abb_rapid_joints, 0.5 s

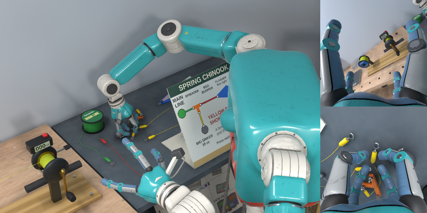R joints 75 52 -98 71 107 -78 70, 465 -347 29, -32 -2 -95, 71 -67 -23, 26, tips 0 -20 124, 20 0 123, 0 20 123, -20 0 123. L joints 7 57 33 130 -74 56 -102, 394 322 431, 66 -75 -7, -74 -67 5, 126, tips 0 73 123, 73 0 123, 0 -73 123, -73 0 123. Torso joints 525. Base. Camera 278 1261 1258, 4 -82 -57, -100 -3 -3
T_ROB_R: MoveAbsJ [74.8,52.3,-97.5,70.7,107.3,-77.5,69.6], vmax, fine, tool0;
T_ROB_R: g_MoveTo 26.4;
T_ROB_R: Set_thumb [0.0,-20.2,123.5];
T_ROB_R: Set_index [19.5,0.0,122.8];
T_ROB_R: Set_middle [0.0,19.6,123.1];
T_ROB_R: Set_ring [-19.7,0.0,123.4];
T_ROB_L: MoveAbsJ [6.7,56.8,33.0,129.6,-74.4,56.1,-101.5], vmax, fine, tool0;
T_ROB_L: g_MoveTo 126.1;
T_ROB_L: Set_thumb [0.0,72.7,123.1];
T_ROB_L: Set_index [72.8,0.0,123.1];
T_ROB_L: Set_middle [0.0,-72.8,123.1];
T_ROB_L: Set_ring [-72.8,0.0,123.1];
Set_torso [524.9];
Set_base [0.0,0.0,0.0];

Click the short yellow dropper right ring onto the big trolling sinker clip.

T_ROB_R: MoveAbsJ [72.9,51.8,-97.8,70.5,105.8,-75.8,68.2], vmax, fine, tool0;
T_ROB_R: Set_index [20.0,0.0,122.8];
T_ROB_R: Set_middle [0.0,20.1,123.1];
T_ROB_R: Set_ring [-20.2,0.0,123.0];
T_ROB_L: MoveAbsJ [6.7,56.8,32.8,129.6,-74.5,56.0,-101.4], vmax, fine, tool0;
Set_base [0.2,0.0,0.0];
